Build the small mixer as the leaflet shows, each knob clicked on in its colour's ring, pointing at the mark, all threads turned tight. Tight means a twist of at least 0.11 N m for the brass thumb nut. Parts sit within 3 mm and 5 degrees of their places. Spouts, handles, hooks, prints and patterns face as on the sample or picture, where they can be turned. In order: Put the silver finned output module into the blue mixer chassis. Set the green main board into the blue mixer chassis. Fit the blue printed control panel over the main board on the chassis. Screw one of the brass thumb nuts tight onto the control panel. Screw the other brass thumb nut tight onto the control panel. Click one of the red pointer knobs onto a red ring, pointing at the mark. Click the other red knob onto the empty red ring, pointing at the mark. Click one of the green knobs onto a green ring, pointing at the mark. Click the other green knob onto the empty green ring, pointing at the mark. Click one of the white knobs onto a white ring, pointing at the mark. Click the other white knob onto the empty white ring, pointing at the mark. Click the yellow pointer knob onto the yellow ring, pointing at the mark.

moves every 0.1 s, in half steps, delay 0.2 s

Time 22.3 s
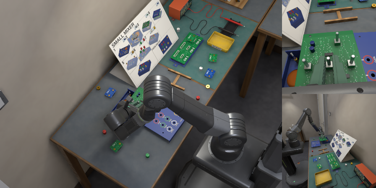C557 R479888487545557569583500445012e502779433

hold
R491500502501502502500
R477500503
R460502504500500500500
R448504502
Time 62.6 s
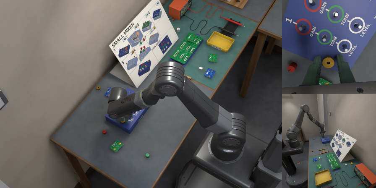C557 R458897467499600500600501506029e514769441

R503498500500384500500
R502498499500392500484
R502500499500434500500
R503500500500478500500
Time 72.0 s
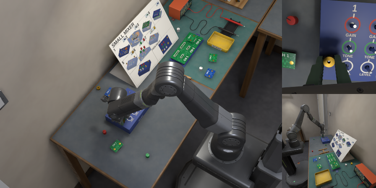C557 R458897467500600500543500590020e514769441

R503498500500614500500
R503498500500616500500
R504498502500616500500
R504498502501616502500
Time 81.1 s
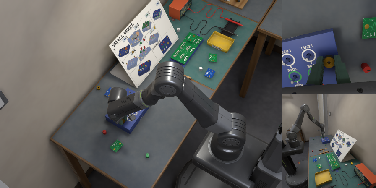C557 R458898467500600500426500432019e514770441

R503498500500618500500
R503500500500618500500
R503500500500620500500
R504500499501620502500
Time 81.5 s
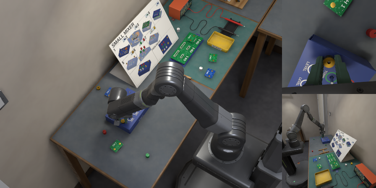C557 R458898467500600500401500514020e514770441

R503498500501620502500
R503498500498618501500
R503498500498610501500
R503498500500570500500
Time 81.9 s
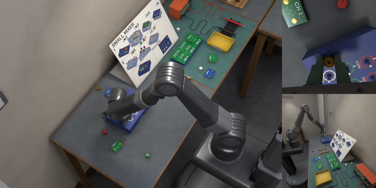C557 R458898467500600501449499586019e514769441

hold
hold
hold
R502498499500500500510
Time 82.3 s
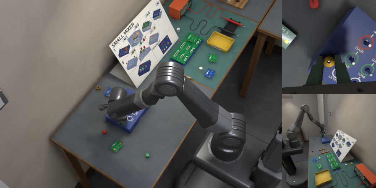C557 R458898467500600500488500599020e514770441

hold
hold
hold
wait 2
R503492500
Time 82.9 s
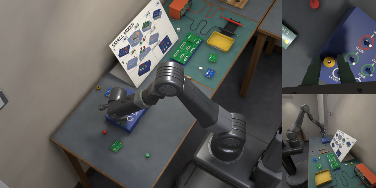C557 R458898467500600500488500599030e514770441

R503480500
R499460506500502503508
R494442512497504505500
R486446531493506513500
R472468558487508525500
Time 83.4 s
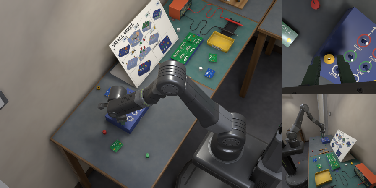C557 R458893467499600500488500599030e516767441

R459488581484512535500
R452498594488514543500
R449500601493514543500
R452498604498516542500
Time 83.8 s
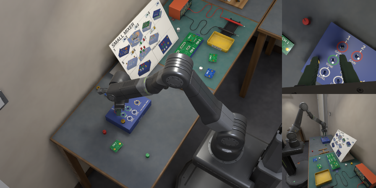C557 R452886479482598492494507600038e521765448

R450498605503516543500
R450500605509516541500
R451508602513516536500
R449524596513516530500
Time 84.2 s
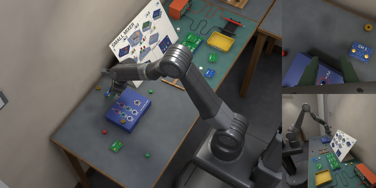C557 R440886501450587494503509600038e521770462

R449544578511512524500
R453562550508508517500
R464560526506506508500
R478546507
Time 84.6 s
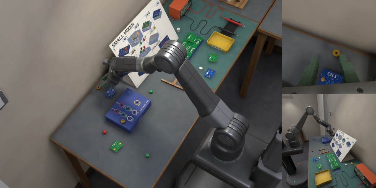C557 R429891522432573507513502599038e515779474

R489526499
hold
hold
hold
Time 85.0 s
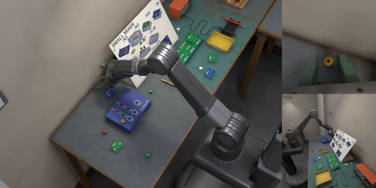C557 R423901526430571511515500599038e509788478

hold
hold
R500498497
hold
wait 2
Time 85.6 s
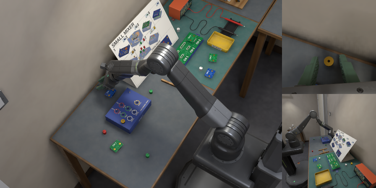C557 R423902526430571511515500599038e509788478

R499506498
R498514497
R494522499498498501500
R493526501498498501492
R493524501
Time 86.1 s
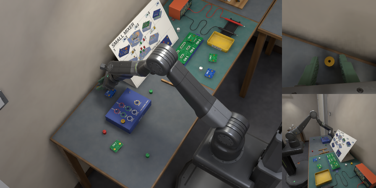C557 R422903526430571511515500599038e508790478

R493516498
hold
R500500500
R503498500501500502470
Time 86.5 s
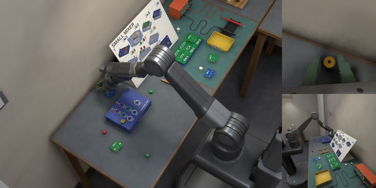C557 R421909526430571510514501599030e506794480

R502498499
R502498499
hold
hold
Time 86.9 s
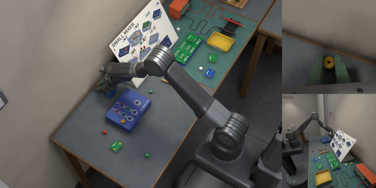C557 R420909526429570510514500599019e506794480

hold
R507484499
R513468497
R525444496499500498500
R535426493499502498500
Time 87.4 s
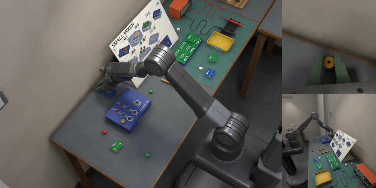C557 R421907526429570510515500599019e506793480

R546418487498506501500
R554426481498514504500
R567444472498524507500
R577462462498534507500
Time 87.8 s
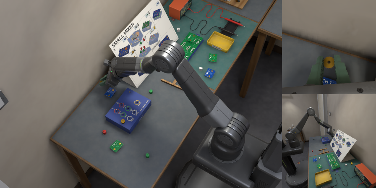C557 R429891524429570512518501598019e514781475

R582478459498542504500
R582490459500544503500
R568496467500534500500
R547500479500522500500
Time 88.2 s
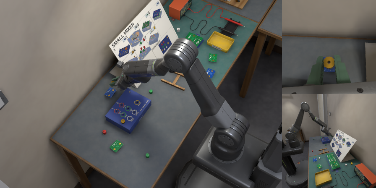C557 R446884516432567530544504590019e526768465

R526502487500512500500e510492497
Re507498505
hold
R500500500500500500500
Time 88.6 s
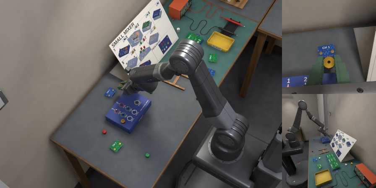C557 R455884512438567540557504582019e530763460

hold
hold
R504498499500498500500
R515498496499490498500e517496515
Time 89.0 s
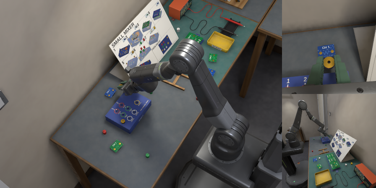C557 R455884512438567540557504582019e530763461

R528496496500480497500e529492521
R543494497502468499500
R557498491500460497500
R563498489501456494500
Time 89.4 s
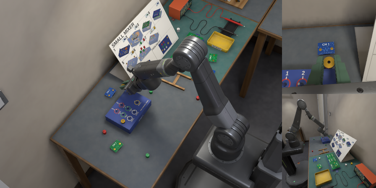C557 R459884511435568534548503588019e533762463

R563500489502456493500
R548502493502466496500
R531506494500478497500
R515504496
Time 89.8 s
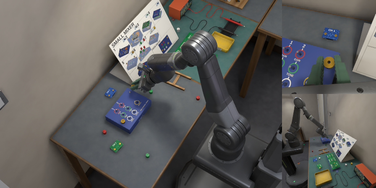C557 R471883510430570513518500598019e542760467

R506500498500498500500
hold
hold
R488508501
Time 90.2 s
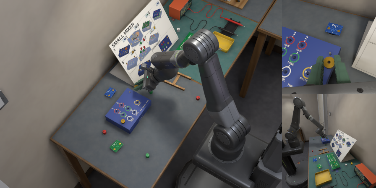C557 R474884509429570508511500599019e543760469

R477516503
R465524504502500499500
R461528505
R468528502
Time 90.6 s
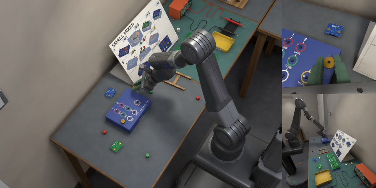C557 R471887510430571508511500599019e541762471

R481520502
R493516501
R499514498
hold
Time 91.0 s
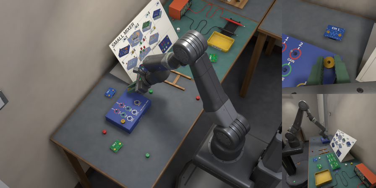C557 R465893511430571508511500599019e534766474

R502500499
hold
hold
R502504499
R502508499501500502516
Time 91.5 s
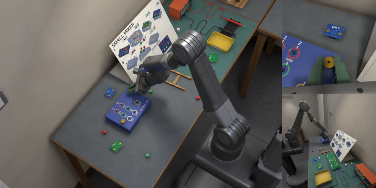C557 R464894511430571508511500599019e533768475

hold
R502500499500500500500
hold
hold
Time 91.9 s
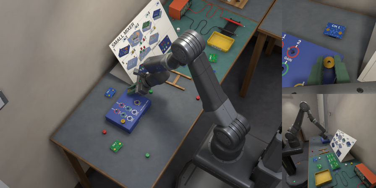C557 R464896511430570508511500599020e533768476

hold
R500498500502498499500
R502498499507490499500
R500498497514482499500
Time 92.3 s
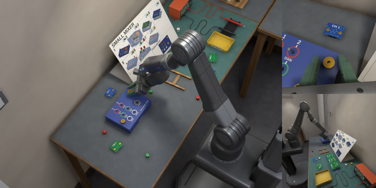C557 R464895511430571508511500599035e533768476

R500498497525468496500
R500498497533456494500
R500498497539452495500
R500498497539450495500
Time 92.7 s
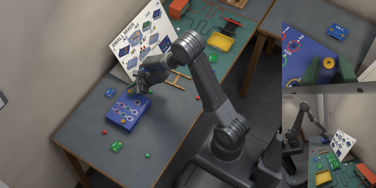C557 R464895511430571505492485599035e533768476

R499498496538448496500
R500498497538448496500
R502500499540450496500
R503502500540450496500
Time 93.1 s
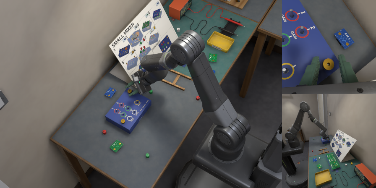C557 R464895510432573499456459580035e532769476

R504504502539448495500
R504506505539448495500
R505506506539448498500
R503506508540448499500
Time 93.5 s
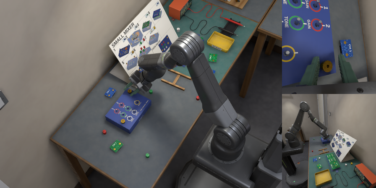C557 R464894509435576494430443543034e532768475

R501504512540448499500
R501504514540448499500
R498502514540446499500
R497502512540446499500
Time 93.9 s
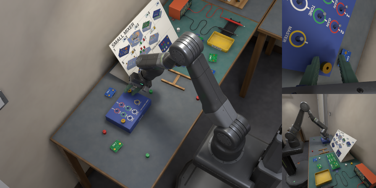C557 R464894508439578489421438496034e531769475

R499502506538446500500
R501502502536446500500
R498500501534446501500
R495500504534444501500
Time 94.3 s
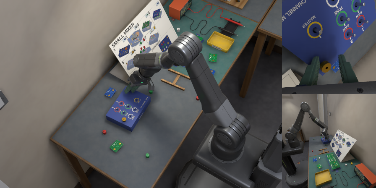C557 R465895509445582487433447449034e530769474

R496500501534442501500
R496498498530446502500
R495498497518468501500
R493498498
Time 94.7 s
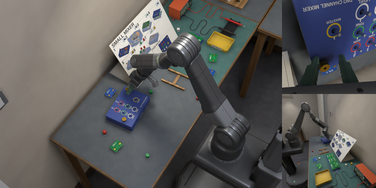C557 R465895510451586485462464415035e528770473

R495498497501498502500
hold
hold
R493498498511478504500
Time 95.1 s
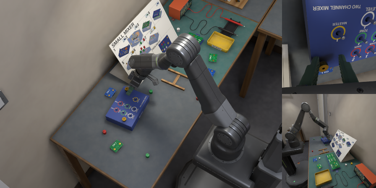C557 R465895509453587485470469410035e528769473

R490498497522454503500
R492498496527444502500
R496498495527442502500
R498498497526440500500
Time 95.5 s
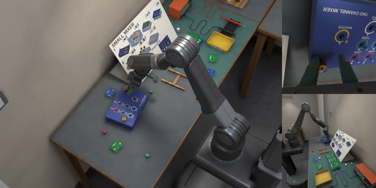C557 R464895509456589485492479403035e527770472

R496498498526440500500
R498498497526440500500
R502500496524440499500
R500500497522440498500
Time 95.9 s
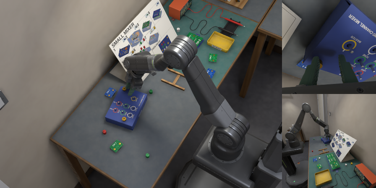C557 R464895509463592485536499407035e525770471

R500498500522440498500
R502500499522440498500
R503500498520438497500
R502498499519438495500
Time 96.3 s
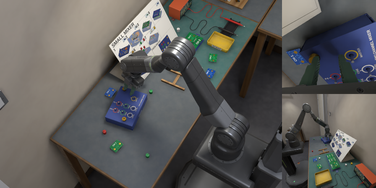C557 R464894509472595486573512433035e523771470

R503498500519440495500
R503498500518440496500
R503498500516438495500
R503498500515438493500
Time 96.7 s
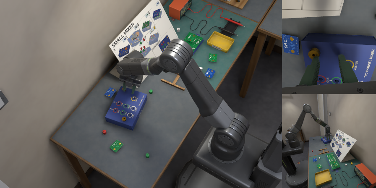C557 R464894510481598490596516476035e521772468

R504498502515438493500
R504498502514438492500
R503498500513440490500
R503498500511446491500
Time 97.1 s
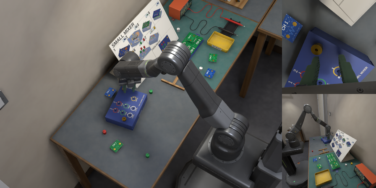C557 R465894510490599494596511524035e519772466

R503502500508454494500
R503510500503470495500
R501516502502484496478
R500512500
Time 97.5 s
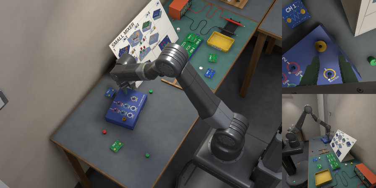C557 R465895510498600499581502559035e517773465

R502504499
hold
hold
hold
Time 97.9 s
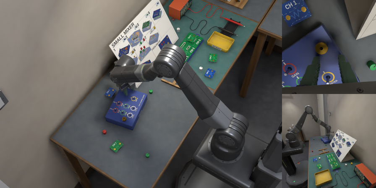C557 R465897510499600500578501563022e515775465

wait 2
R502498499500548500500
R502498499500596500500
R502498499500612500500
R502500499500614500500
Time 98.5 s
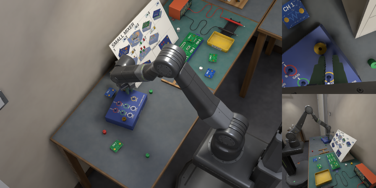C557 R465897510499600499586501551013e515775465

R502500499500614500500
R502498499500614500500
R502498499499614498500
R502498499499614498500
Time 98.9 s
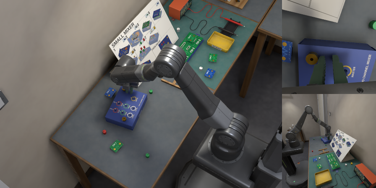C557 R465897510499600500595501468013e515775465

R501500502500614500500
R503498500500612500500
R502498499500614500500
R502498499500614500500
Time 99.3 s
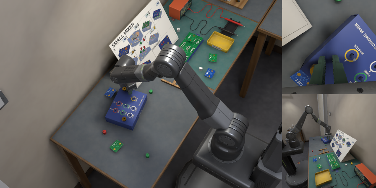C557 R465897510499600500537500407013e515775465

R502500499498614501500
R502500499498614501500
R502498499499614498500
R502498499499614498500
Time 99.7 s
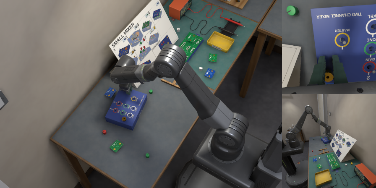C557 R465897510499600500454499411013e515775465

R500500500500614500500
R502500499500612500500
R502498499500612500500
R502498499500614500500
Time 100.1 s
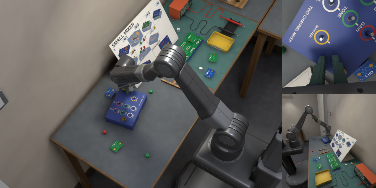C557 R465897510499600500402499478013e515775465

R502498499498614501500
R503498500498614501500
R503498500500614500500
R502500499499614498500
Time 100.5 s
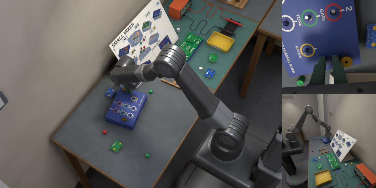C557 R465897510499600500420499559013e515775465

R500500500499614498500
R500498500500606500500
R502498499500566500500
hold
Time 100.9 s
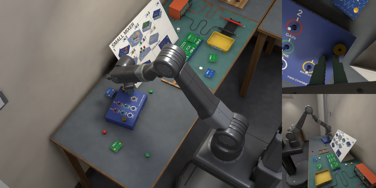C557 R465897510499600499493501600013e515775465

hold
hold
R502498499500500500516
hold
hold
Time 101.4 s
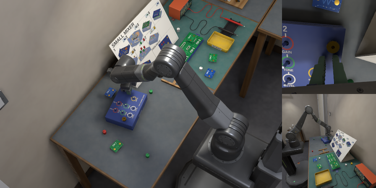C557 R465897510499600499522501598013e515775465

hold
hold
hold
R503498500501474502500
R506498501501426502500
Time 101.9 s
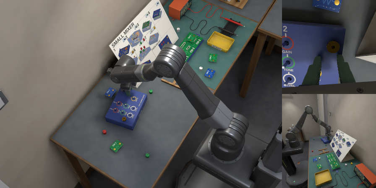C557 R465897510499600499522501597029e515775465

R507498499501394502500
R504500499500386500500
R503500500500384500500
R502500499501384502500
